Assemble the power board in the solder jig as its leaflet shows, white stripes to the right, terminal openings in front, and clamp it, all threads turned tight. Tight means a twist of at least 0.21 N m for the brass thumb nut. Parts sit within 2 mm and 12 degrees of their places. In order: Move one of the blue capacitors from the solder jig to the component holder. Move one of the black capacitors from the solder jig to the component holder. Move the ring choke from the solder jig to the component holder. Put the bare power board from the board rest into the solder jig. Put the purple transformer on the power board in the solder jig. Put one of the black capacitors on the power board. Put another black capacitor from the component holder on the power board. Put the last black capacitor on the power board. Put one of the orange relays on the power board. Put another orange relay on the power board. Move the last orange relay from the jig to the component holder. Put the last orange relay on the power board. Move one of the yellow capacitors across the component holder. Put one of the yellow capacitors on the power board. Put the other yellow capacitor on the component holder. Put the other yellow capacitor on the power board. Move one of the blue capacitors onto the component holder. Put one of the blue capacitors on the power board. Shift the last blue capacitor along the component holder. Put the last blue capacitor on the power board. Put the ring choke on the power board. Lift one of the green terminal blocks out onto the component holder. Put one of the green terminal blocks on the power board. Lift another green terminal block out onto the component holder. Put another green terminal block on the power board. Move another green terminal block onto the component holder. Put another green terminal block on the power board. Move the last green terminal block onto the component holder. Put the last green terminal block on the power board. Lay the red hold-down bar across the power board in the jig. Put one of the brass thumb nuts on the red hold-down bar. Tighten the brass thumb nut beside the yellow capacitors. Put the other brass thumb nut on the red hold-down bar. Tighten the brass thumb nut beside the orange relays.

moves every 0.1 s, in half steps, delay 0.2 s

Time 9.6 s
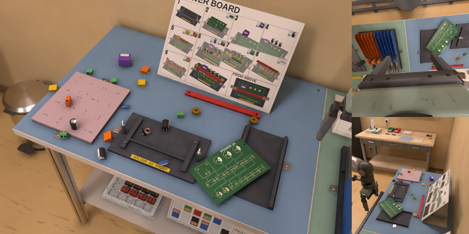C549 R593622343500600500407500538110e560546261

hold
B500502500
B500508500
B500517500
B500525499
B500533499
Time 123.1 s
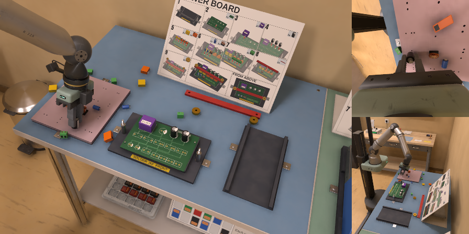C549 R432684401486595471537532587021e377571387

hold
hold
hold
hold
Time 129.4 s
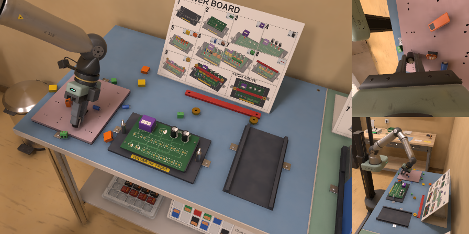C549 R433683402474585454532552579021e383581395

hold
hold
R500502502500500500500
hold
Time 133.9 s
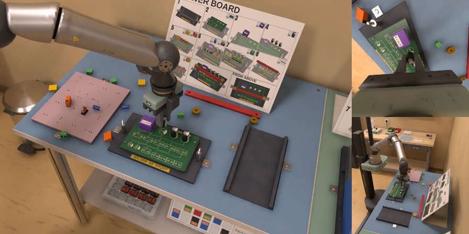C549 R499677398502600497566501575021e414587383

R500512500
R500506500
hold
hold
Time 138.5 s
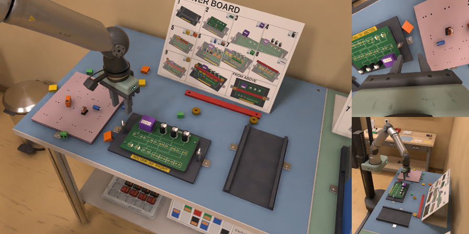C549 R466673409502600499415502553042e399567371

R438500520500426502500
R438500520500426502500
R442502520500426502500
R440502520500424502500
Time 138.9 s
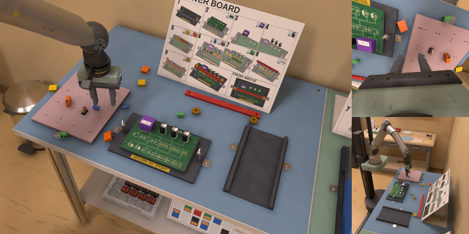C549 R451673414501600499400501491042e394562366

R440502520500426502500
R443504518500426502500
R445504518500424502500
R447504518500424500500
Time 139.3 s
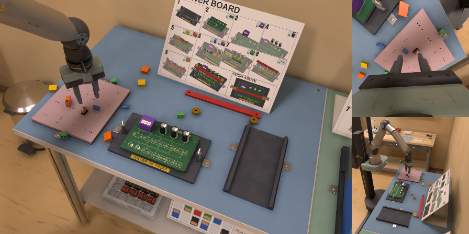C549 R439673418500600499418500443042e392560364

R449506516500426500500
R455506515500428502500
R461508513500430502500
R471508510502438502500
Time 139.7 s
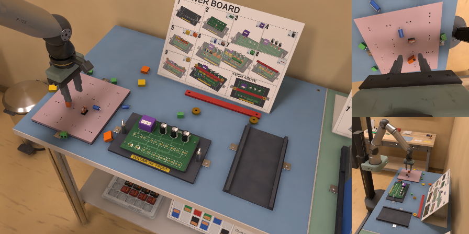C549 R426675422500600499469499405042e391558362

R481510507502450502500
R492510501500468500500e502502506
R496510500500486500500
hold
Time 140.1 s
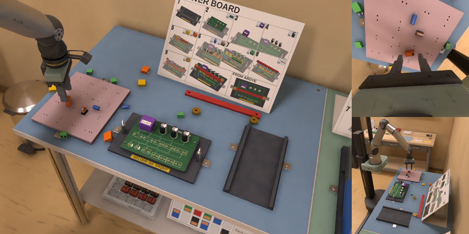C549 R422677423500600499507499400042e392559362

R502502500
hold
hold
hold
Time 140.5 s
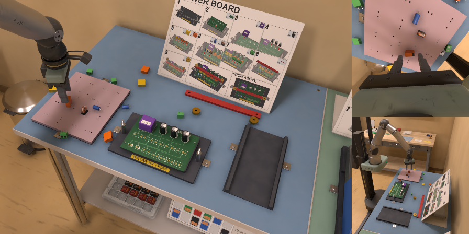C549 R422677423500600500509500400042e392559363

R500508498
R500518498
R500528498
R500530500500500498500
R500524500
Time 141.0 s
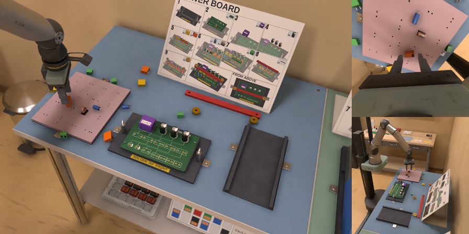C549 R422680423500600500508500400042e393560364

R500514500
hold
hold
R500500500500500500460
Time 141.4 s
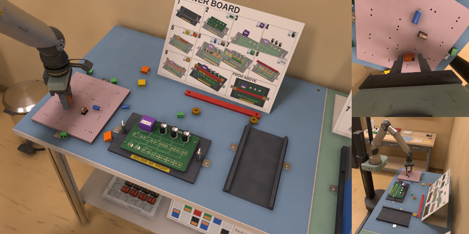C549 R422685423500600499508499400042e394561366

R500500500500500500460
R500500496500500500472
hold
hold
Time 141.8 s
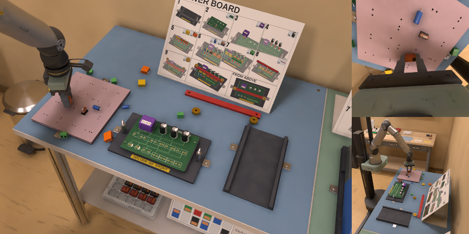C549 R422685424500600500509500400028e394561366

hold
R502500496496500502500
R502500496494500504500
R502500498492500503500
hold
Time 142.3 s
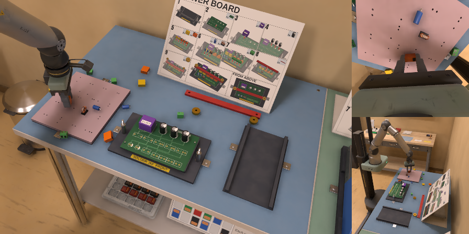C549 R422685424499600500509500400028e395562366

R502500498494500502500
R502500498492500501500
hold
R502500498492498499500
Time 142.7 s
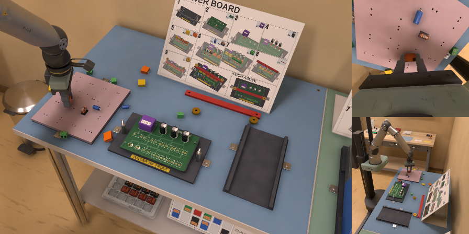C549 R422685424498600497508497400028e395562367

R504500498492498501500
hold
R502500498492500501500
hold
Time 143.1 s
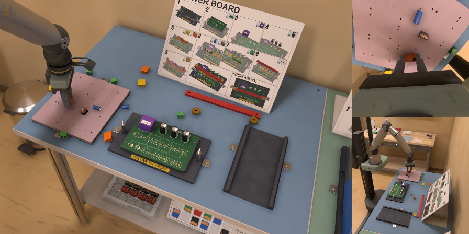C549 R422685424497600495509495400028e396563368

R504500498492498499500
R504500498492498499500
R504500498492500501500
R504500500492500501500
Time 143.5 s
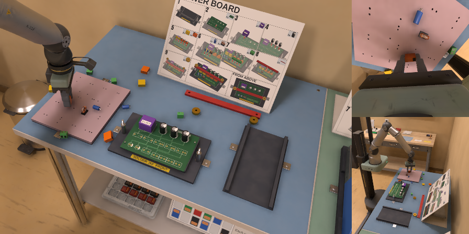C549 R422685424496600493509493401028e396564369

hold
hold
hold
R502500498500498498500
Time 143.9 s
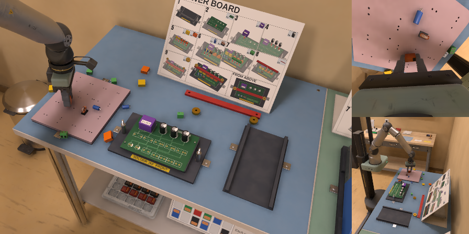C549 R422685424495599491509491401028e397564370

R502500498504498496500
hold
hold
hold
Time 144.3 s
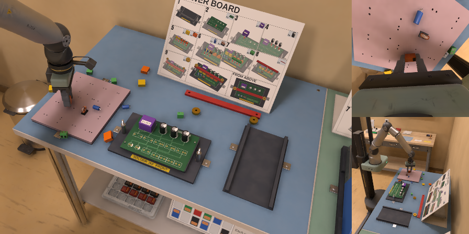C549 R422685424497600492509492401028e396564369

hold
R502500498498500500500
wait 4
R502500498496500500500
hold
hold
R502500498496500500500
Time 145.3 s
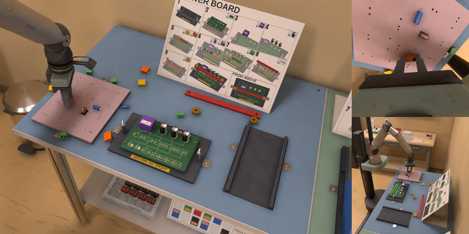C549 R422685424496600492509492401028e396564369

hold
hold
R502500498496500500500
hold
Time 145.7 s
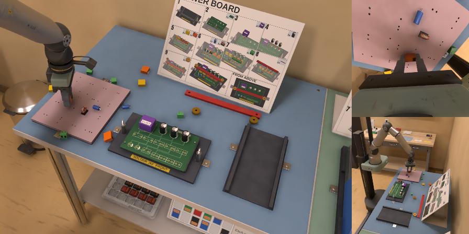C549 R422685424496600491509491401028e396564369

R502500498496500500500
hold
hold
hold
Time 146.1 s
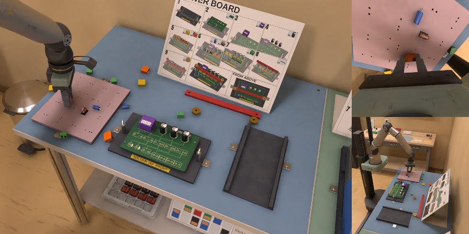C549 R422685424496599490509491401028e396564370

R502500498500500500500
hold
R502500498500500498500
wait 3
R502500498498500500500
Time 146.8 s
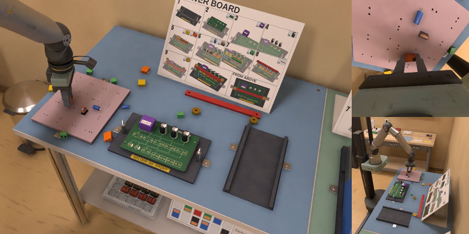C549 R422685424496599490509491401028e396564370

hold
hold
R502500498498500500500
hold
R502500498496500500500
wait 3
R502500498496500502500
hold
hold
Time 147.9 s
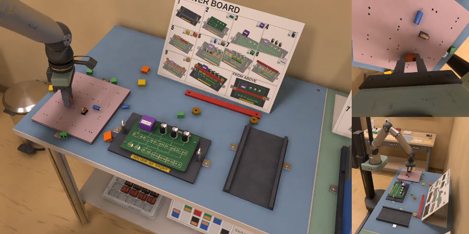C549 R422685424495599490509490401028e397565370

R502500498496500500500
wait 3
R502500498496500500500
hold
hold
R502500504498500500500
R502500506
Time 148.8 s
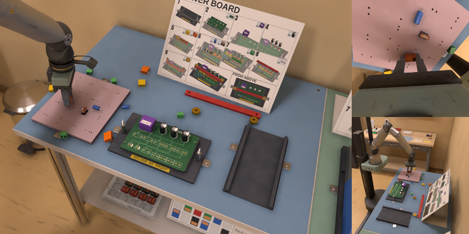C549 R422685424495599489509490401028e397565370

R501500508
hold
hold
R503500508498500500500
hold
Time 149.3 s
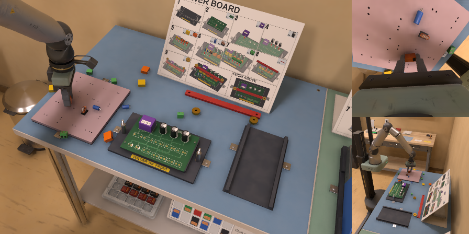C549 R422685424495599488509489401028e397565371

R503500508498500500500
hold
R501500508498500500500
hold
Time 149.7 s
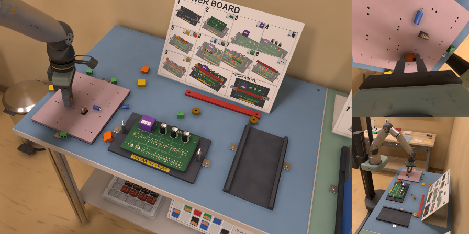C549 R422685424494599488509488401028e397565371

hold
R503498508498500500500
hold
R503498508496498500500
hold
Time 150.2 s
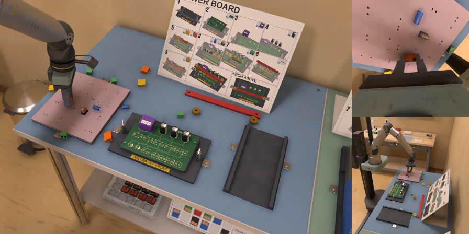C549 R422685424494599487509487401028e397566371

hold
hold
R503498508498500500500
hold
R503498508498498500500
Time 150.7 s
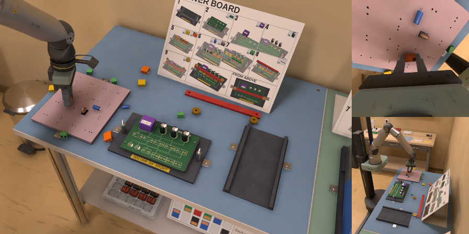C549 R422685424494599486509486401028e397566372

hold
hold
R503498508500498498500
R503500508502498498500
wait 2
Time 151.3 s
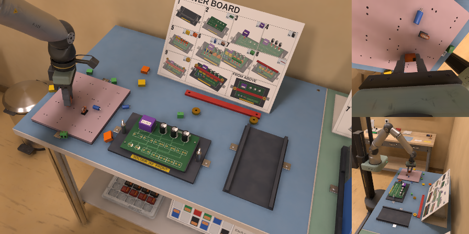C549 R422685424493599485509486401028e397566372

hold
R503500508500498500500
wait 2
R503498508498498498500
hold
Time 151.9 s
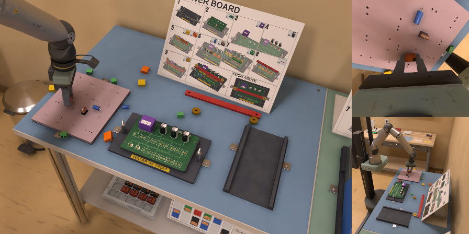C549 R422685424493599485509486401028e398566372

R503498508498498500500
hold
hold
R503498508498498500500
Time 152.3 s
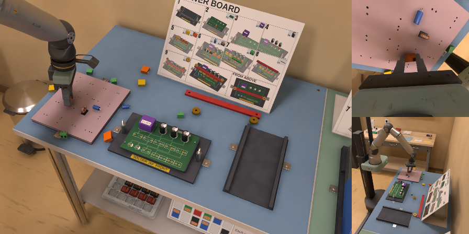C549 R422685424493599485509485401028e398566372

hold
R503498508496498500500
hold
hold
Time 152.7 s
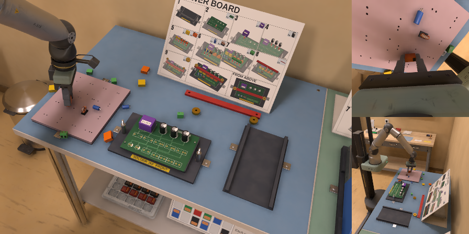C549 R422684424492598484509485402028e398567372

hold
R503498508496498500500
hold
hold
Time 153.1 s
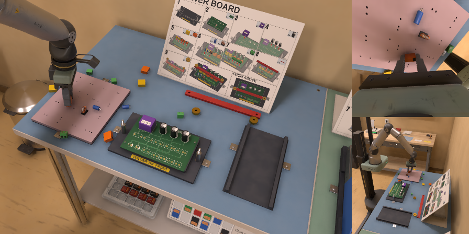C549 R422684424492598483509484402028e398567373

hold
R503498508502498498500
R503498508504498498500
hold
hold
